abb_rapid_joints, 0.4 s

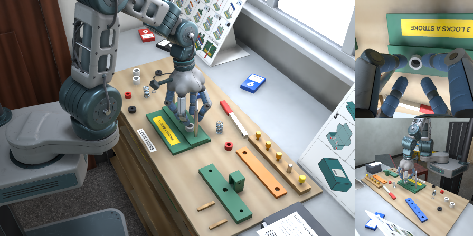R joints 20 -50 9 128 15 46 -36, 491 24 84, 3 -19 -98, 57 81 -14, 39, tips 0 -28 157, 30 0 158, 0 30 157, -28 0 157. Torso joints 540. Base. Camera 217 -793 826, 21 72 -66, 96 -29 -2
MoveAbsJ [20.2,-49.9,9.1,128.1,14.8,45.7,-35.9], vmax, fine, tool0;
g_MoveTo 39.3;
Set_thumb [0.0,-28.0,157.3];
Set_index [30.1,0.0,157.6];
Set_middle [0.0,30.3,157.5];
Set_ring [-27.7,0.0,157.4];
Set_torso [539.9];
Set_base [0.0,0.0,0.0];

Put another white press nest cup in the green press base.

MoveAbsJ [15.3,-50.5,-2.0,119.5,21.7,65.7,-37.3], vmax, fine, tool0;
g_MoveTo 36.6;
Set_thumb [0.0,-27.8,157.3];
Set_index [27.8,0.0,157.5];
Set_middle [0.0,27.7,157.5];
Set_ring [-27.6,0.0,157.5];
